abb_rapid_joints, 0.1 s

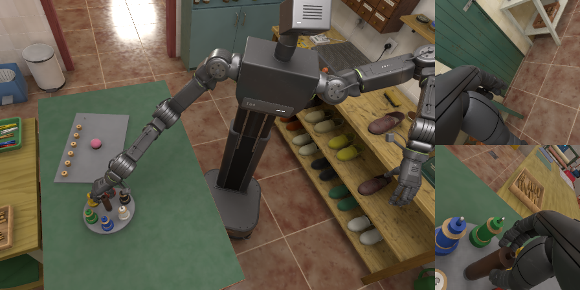R joints 13 35 5 78 4 -72 52, 499 -539 119, -1 0 -100, 50 -87 0, 29, tips 13 19 104, 21 61 105, 5 61 105, -8 34 48, -18 34 44. L joints 32 123 -31 126 101 -43 23, 394 411 443, 0 0 -100, -100 0 0, 81, tips 13 10 103, 18 -89 104, 3 -90 105, -11 -90 102, -24 -88 86. Torso joints 925. Base. Camera 920 -145 1156, -61 -1 -79, -18 98 12
T_ROB_R: MoveAbsJ [13.2,35.3,5.1,78.1,4.2,-72.4,52.1], vmax, fine, tool0;
T_ROB_R: g_MoveTo 29.3;
T_ROB_R: Set_thumb [13.2,19.0,104.2];
T_ROB_R: Set_index [20.9,60.7,105.5];
T_ROB_R: Set_middle [4.8,61.0,105.3];
T_ROB_R: Set_ring [-8.0,34.4,48.4];
T_ROB_R: Set_little [-18.0,34.1,44.0];
T_ROB_L: MoveAbsJ [31.7,122.7,-31.2,126.0,101.3,-43.0,23.2], vmax, fine, tool0;
T_ROB_L: g_MoveTo 80.6;
T_ROB_L: Set_thumb [12.6,10.4,103.3];
T_ROB_L: Set_index [17.7,-89.1,104.2];
T_ROB_L: Set_middle [3.3,-89.5,105.2];
T_ROB_L: Set_ring [-10.6,-90.1,102.1];
T_ROB_L: Set_little [-23.7,-87.9,85.7];
Set_torso [925.3];
Set_base [0.0,0.0,0.0];

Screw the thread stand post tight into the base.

T_ROB_R: MoveAbsJ [7.2,44.0,4.0,78.3,28.1,-57.5,25.0], vmax, fine, tool0;
T_ROB_R: g_MoveTo 32.8;
T_ROB_R: Set_thumb [13.2,17.0,104.1];
T_ROB_R: Set_index [19.9,61.9,105.4];
T_ROB_R: Set_middle [4.8,62.3,105.2];
T_ROB_R: Set_ring [-8.3,33.8,52.4];
T_ROB_R: Set_little [-18.2,33.1,47.8];
T_ROB_L: MoveAbsJ [31.7,122.7,-31.2,126.1,101.3,-43.0,23.3], vmax, fine, tool0;
